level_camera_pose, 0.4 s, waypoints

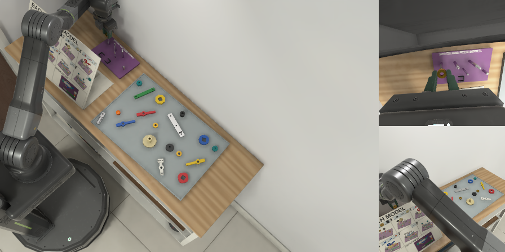R -229 1425 1033, 0 100 0, 71 0 -70, 23. Base. Camera 2376, 10 92 37, 99 -11 0
R443856508500600500571500430023 B500500500

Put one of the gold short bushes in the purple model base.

R443862508500600500571500430000
